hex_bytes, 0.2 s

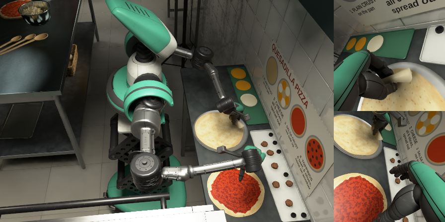R 293 986 628, 2 100 2, 43 -2 90, 96, tips 15 -12 123, 21 106 124, 4 106 125, -13 107 122, -28 104 102. L 324 1102 953, 3 100 1, -65 3 -76, 4, tips 16 -37 125, 21 -56 126, 4 -55 126, -10 -40 64, -22 -39 57. Base. Camera 1162, 0 73 68, 100 1 0

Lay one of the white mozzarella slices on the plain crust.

80080080080080080000080080080080080080080080080080080080080080080078CA468097FD7FD898FCC800800800800800800800800800800800800800800800800800800
